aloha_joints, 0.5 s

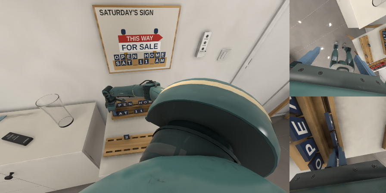R joints 55 42 -69 57 -110 74 -29, 536 -379 57, 0 0 -100, -67 75 0, 7. L joints 145 37 -113 98 -46 98 -124, 383 164 541, 0 0 -100, 0 -100 0, 110. Torso joints 472. Base. Head -58 40. Camera 74 -72 649, 41 -65 -64, -85 -53 0
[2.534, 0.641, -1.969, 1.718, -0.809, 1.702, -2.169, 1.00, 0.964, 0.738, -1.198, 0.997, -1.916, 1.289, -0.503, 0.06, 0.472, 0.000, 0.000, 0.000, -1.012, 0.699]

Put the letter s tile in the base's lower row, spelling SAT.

[2.535, 0.641, -1.969, 1.718, -0.809, 1.703, -2.169, 1.00, 0.967, 0.731, -1.201, 0.987, -1.918, 1.295, -0.505, 0.24, 0.472, 0.000, 0.000, 0.000, -1.009, 0.698]
